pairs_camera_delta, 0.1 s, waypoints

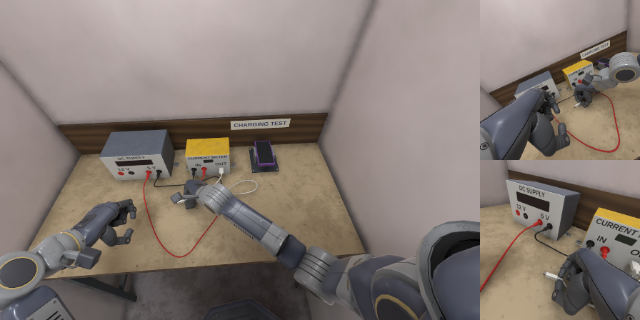R -197 150 759, -45 63 63, -27 -77 58, 0, tips 18 35 106, 19 54 108, 7 44 74, -10 41 66, -21 39 60. L -272 166 534, 30 43 85, 3 89 -46, 11, tips 18 -29 106, 18 -65 108, 6 -44 74, -10 -40 66, -21 -39 60. Base. Camera 672, 0 -65 -76

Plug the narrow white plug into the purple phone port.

R: position x=+0 y=+0 z=+1 thumb thumb_x=+0 thumb_y=+3 thumb_z=+0 index index_x=+1 index_y=-4 index_z=-1 middle middle_x=+0 middle_y=+0 middle_z=+0 ring ring_x=+0 ring_y=+0 ring_z=-1 little little_x=+0 little_y=+0 little_z=+0 | L: position x=-1 y=+0 z=+1 grip=+1 thumb thumb_x=+0 thumb_y=+1 thumb_z=+1 index index_x=+1 index_y=+0 index_z=+0 middle middle_x=+0 middle_y=+0 middle_z=+0 ring ring_x=+0 ring_y=+0 ring_z=+0 little little_x=+0 little_y=+0 little_z=+0 | base forward=+0 left=+0 turn_left=+0.0
